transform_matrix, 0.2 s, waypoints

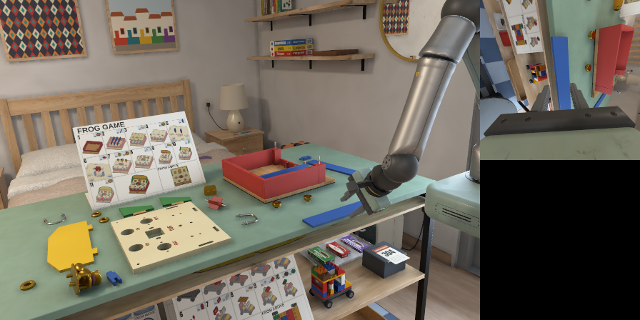R 202 407 55, 70 0 -71, 71 0 70, 40. Base. Camera -511 1092 502, 86 -42 -29, -46 -88 -7
matrix: -0.001 0.710 0.704 0.202 1.000 0.000 0.002 0.407 0.001 0.704 -0.710 0.055; gripper: 0.040
base: 0.000 0.000 0.000

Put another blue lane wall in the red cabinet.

matrix: -0.002 0.691 0.723 0.202 1.000 0.001 0.002 0.407 0.001 0.723 -0.691 0.053
